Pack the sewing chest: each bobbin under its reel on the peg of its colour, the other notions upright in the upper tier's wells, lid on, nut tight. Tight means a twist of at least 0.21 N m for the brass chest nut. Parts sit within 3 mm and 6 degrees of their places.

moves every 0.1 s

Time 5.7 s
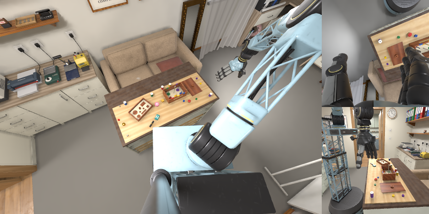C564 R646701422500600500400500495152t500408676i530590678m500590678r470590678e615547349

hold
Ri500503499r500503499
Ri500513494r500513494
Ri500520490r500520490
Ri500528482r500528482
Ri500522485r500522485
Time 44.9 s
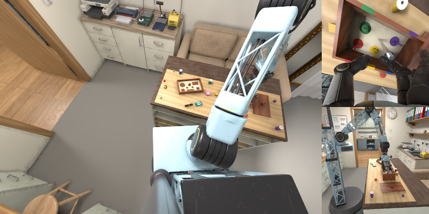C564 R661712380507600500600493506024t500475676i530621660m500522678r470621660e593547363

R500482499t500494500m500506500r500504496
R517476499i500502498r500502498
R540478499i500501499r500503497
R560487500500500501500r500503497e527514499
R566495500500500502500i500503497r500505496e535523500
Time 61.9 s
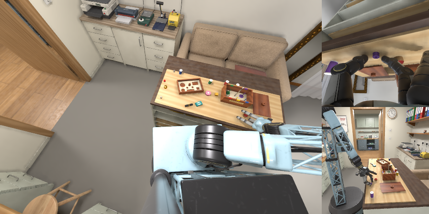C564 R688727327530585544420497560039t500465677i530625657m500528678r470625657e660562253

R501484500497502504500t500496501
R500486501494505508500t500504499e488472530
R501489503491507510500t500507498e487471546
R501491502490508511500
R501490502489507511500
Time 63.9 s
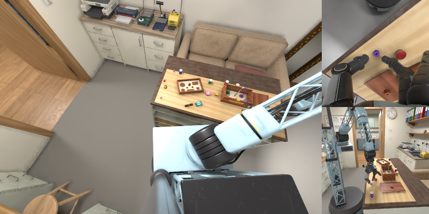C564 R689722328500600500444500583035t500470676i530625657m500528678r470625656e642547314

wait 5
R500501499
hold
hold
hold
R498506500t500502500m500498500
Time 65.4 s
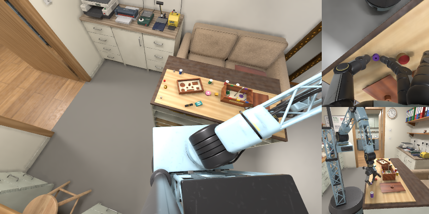C564 R688728328500600500444500583024t500475676i530625657m500522678r470625656e645552315

Rt500505500m500495500
R499502500t500504500m500495500
Rt500501500m500499500
Rt500502499i500498502m500495498r500496503
Ri500495504m500496498r500493506
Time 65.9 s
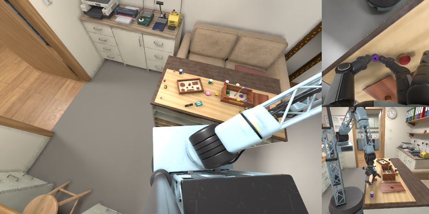C564 R688729328500600500444500583018t500478676i530624658m500519678r470623658e645552315

Rt500504499i500494505m500495498r500493506
Ri500495504r500494505
Ri500494505r500492506
Ri500494505
hold
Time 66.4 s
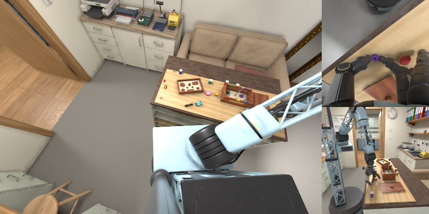C564 R688729328500600500444500583017t500478676i530615665m500518678r470613666e645552315

Ri500499501r500497502
R499497501
R499488501i500502498
R499472502
R499454505
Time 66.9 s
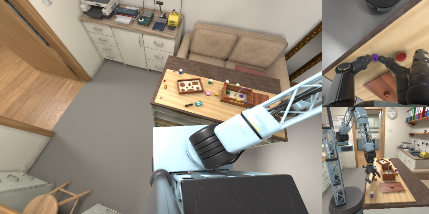C564 R687722329500600500444500583017t500478676i530612667m500518678r470611668e643548314

R498445513500498500500
R497445523500497501500
R495452533501496502500
R494459542501496502500
R493468549501494502500
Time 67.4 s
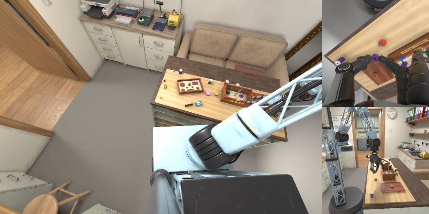C564 R686697344499600502440498580017t500478676i530611668m500518678r470611668e628532314

R493477555501494501500
R493487557501493501500
R492495558501493502500
R492504559502493502500
R493511558502494501500e502519529
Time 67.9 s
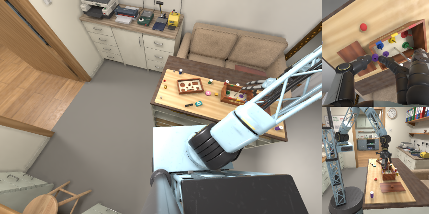C564 R682693372496600503431495572017t500478676i530611668m500518678r470611668e624534324

R493520554502494501500e504524531
R493527548502494501500e508528529
R495530535e510527522
R498525519501498500500
R499516507
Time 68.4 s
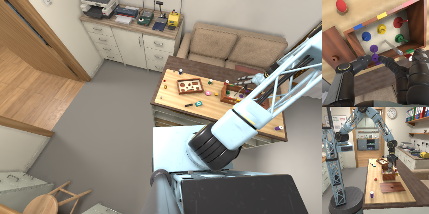C564 R680706390494600504426493567017t500478676i530611668m500518678r470611668e627547337

R500507501
hold
hold
hold
hold
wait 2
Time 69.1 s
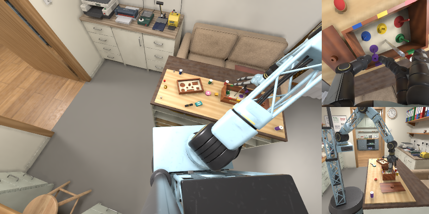C564 R680707390495600505426493567017t500478676i530611668m500518678r470611668e628548337

R500503499
R500506499
R500507499
R501505500
R500504500
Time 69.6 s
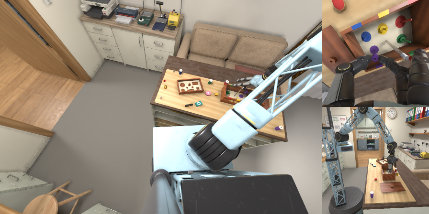C564 R680709390495600504426493567017t500478676i530611668m500518678r470611668e629550338

R500505500
R500509500
R500511500
R499509499
hold
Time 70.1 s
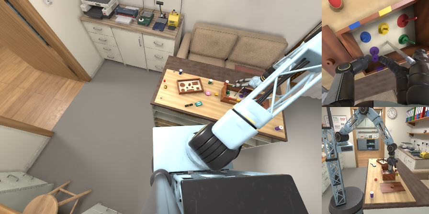C564 R680713390494600504426493567017t500478676i530611668m500518678r470611668e630552339

R500501499
hold
hold
Rt500502500i500501500m500498500
R500499499t500501500m500499500
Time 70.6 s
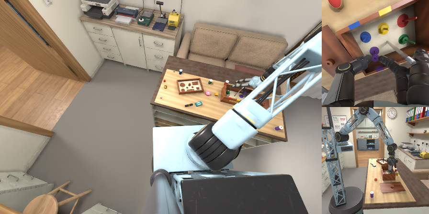C564 R680713390494600504426493567017t500478676i530612668m500519678r470611668e631553339

R500498499t500499500m500501500
Ri500499500
Rt500498500i500501500m500501500
R500499500t500498500m500501500
Rt500497500i500501500m500502500
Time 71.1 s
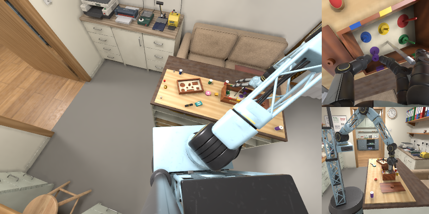C564 R680713390495600505426493567020t500477676i530612667m500520678r470611668e630552339

hold
Ri500505496m500502500r500506496
Ri500509493m500502500r500510493
Rt500501500i500509493m500501500r500511492
R499494500t500497500i500508493m500503500r500508493
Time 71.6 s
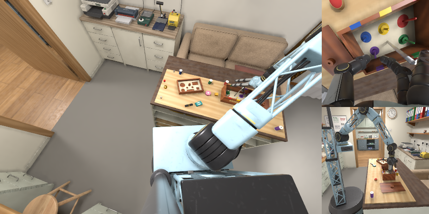C564 R680713390495600505426493567025t500475676i530620661m500523678r470621660e630552339

R499484500t500495500m500505500
R496467501i500503497r500503497
R490451502i500505496r500503497
R478446506r500503497
R465451509i500504496r500503497
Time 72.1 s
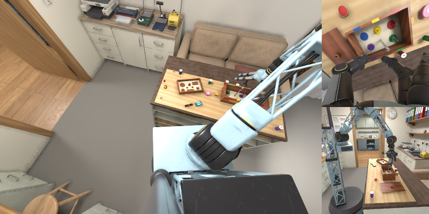C564 R674693392495600505426493567034t500470676i530624657m500527678r470619662e622540334

R453464513499500500500i500501499r500503497
R446474514r500503497
R440484515499500500500r500503497
R439491516r500503497
R439497516499500500500r500504497e463488512
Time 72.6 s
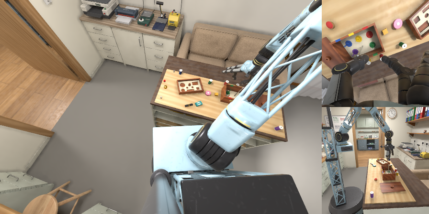C564 R646683399496600504426494567034t500470676i530625657m500528678r470616664e604527335

R439501516e465491514
R439504516499499499500e467493513
R439507516r500505496e470496513
R439509516r500505496e470499515
R439510516r500504496
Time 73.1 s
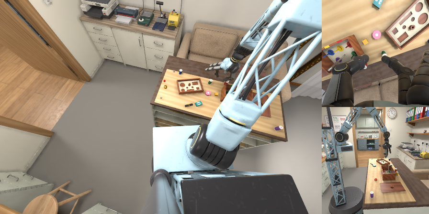C564 R615686408497600503425496566034t500470676i530625657m500528678r470623659e587524341

R440512516499500500500
R441513515r500503497
R441515516r500503497
R441516515500500500500
R441517515
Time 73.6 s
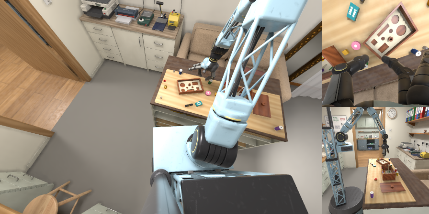C564 R586693415498600502426497567034t500470676i530625657m500528678r470621660e572527351

R441517516500500499500
R441518516r500503497
R441519515
R442519515500500500500
R442520515r500503497e459518518
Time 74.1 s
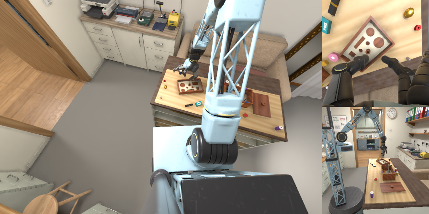C564 R556703423499600501426498567034t500470676i530625657m500528678r470619662e554533361

R442521515e458520517
R442522515500500499500r500503497e459522516
R444522515r500506495e462523515
R444523515e461525515
R444524515500499500500
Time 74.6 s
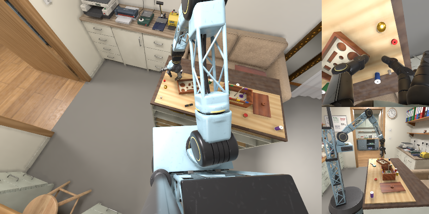C564 R530713430500600500426500567034t500470676i530625657m500528678r470621660e533545369

R446525514
R457521512500500500500
R471515508
R485508504
hold
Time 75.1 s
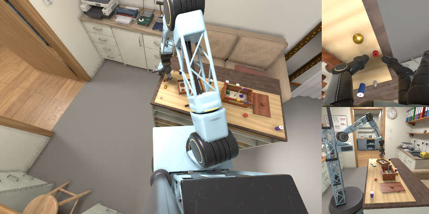C564 R511722436500600500426501567035t500470676i530625657m500528678r470624657e520555373

hold
R501500500
hold
hold
hold
R501506499t500503500m500497500
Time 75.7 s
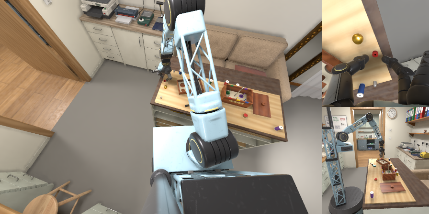C564 R511723436500600500426500567035t500470676i530625657m500528678r470624657e520555373

R501512499t500506500m500494500
R501515499
R500513500t500506500m500494500
R500510500t500506500m500494500
R500507500t500506500m500494500
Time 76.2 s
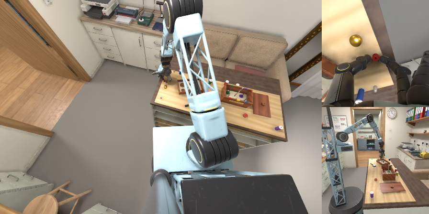C564 R511728435500600500426500567022t500476676i530625657m500521678r470624657e520560376

Rt500506500m500494500
Rt500501499m500498499
Rt500503499i500496503m500495498r500498502
Rt500503498i500494505r500496504
Rt500505499i500493506m500494498r500494505
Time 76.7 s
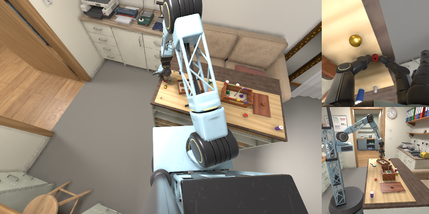C564 R511729435500600500426500567016t500479676i530621660m500518678r470622660e520560376

Ri500493506
Rt500504499i500493505r500496503
Ri500496503r500496503
Ri500497502r500495503
Ri500497502r500495503
Rr500496503
R500497500
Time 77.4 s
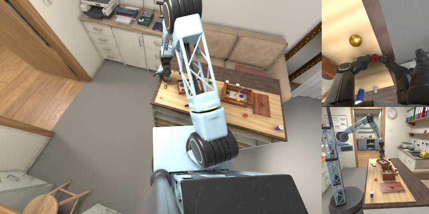C564 R511729435500600500426501567016t500479676i530611667m500518678r470612666e520560376

R502487500
R514476495
R533469488501502501500
R549471482501503501500
R557476480500503501500
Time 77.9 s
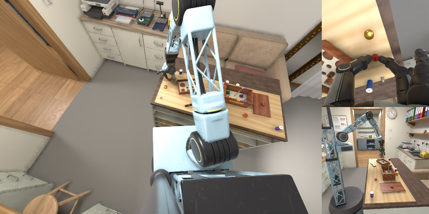C564 R522718432499600501427499568016t500479676i530611668m500518678r470611668e528549371

R558481478500503500500
R559484478500503500500e536478487
R560486477500503500500
R560488478500504500500
R560490478500504501500
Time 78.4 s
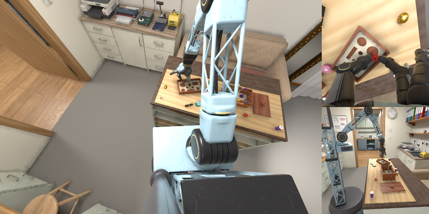C564 R552710420499600502431497572016t500479676i530611668m500518678r470611668e548538365

R560491477500504501500
R561491477500503500500
R560492478500503500500
R560493478500503500500
R561494477500504501500
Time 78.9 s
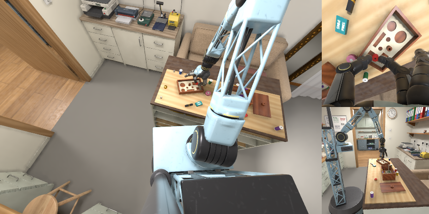C564 R582706409498600503435496576016t500479676i530611668m500518678r470611668e571532357

R561494477500504501500
R561494478500504500500
R560496478500503500500
R560497478501503500500e538499481
R561498477501504500500e538501481
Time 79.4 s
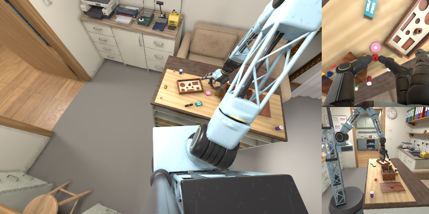C564 R613703397497600504440495580016t500479676i530611668m500518678r470611668e592530347

R561499477501504500500e537503481
R560501478500503501500e538506481
R558504479500503501500e537509482
R549507483500503500500e531510487
R532509488e522509493
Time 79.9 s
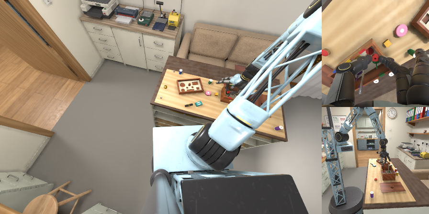C564 R642704387496600505445493583016t500479676i530611668m500518678r470611668e610533338

R516508494e512507498
R505504498501501500500e504503501
Re499500501
hold
hold
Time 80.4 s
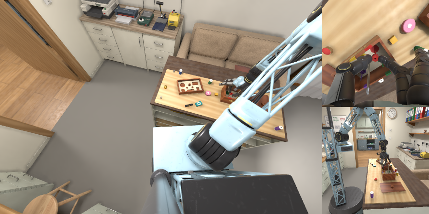C564 R646707385496600506446493584016t500479676i530611668m500518678r470611668e613535338

hold
hold
hold
R500504501
R500508501
R500509501
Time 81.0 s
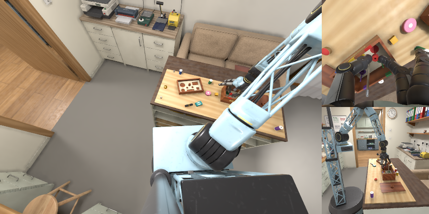C564 R646709385496600506446493584016t500479676i530611668m500518678r470611668e614536338

R500506501
R500504500
R500504500
R500505500
R500504500
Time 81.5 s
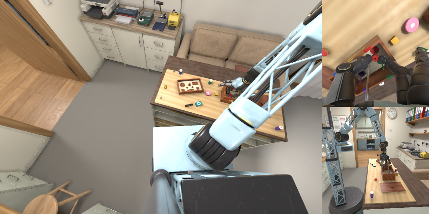C564 R646711385496600506446493584016t500479676i530611668m500518678r470611668e615538340

R500503500
hold
hold
hold
R499499500t500502499m500497499
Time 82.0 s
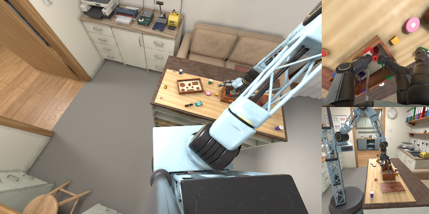C564 R646712386496600506446493584016t500479676i530611668m500518678r470611668e616539340

Rt500501500m500499500
R500498500t500499500m500501500
R500498500t500499500m500501500
R500498500t500498500m500501500
Rm500501500
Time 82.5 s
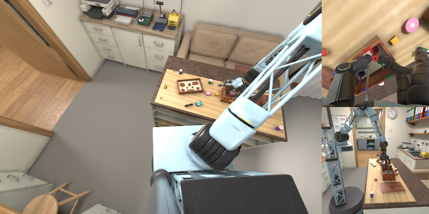C564 R646711386496600506446493584019t500477676i530611668m500520678r470611668e615538340

Rt500497500m500503500
Rt500498500i500504497r500504497
Ri500509493r500509493
Rt500501500i500511492m500500499r500510492
R500494499t500498500i500509493m500503500r500509493
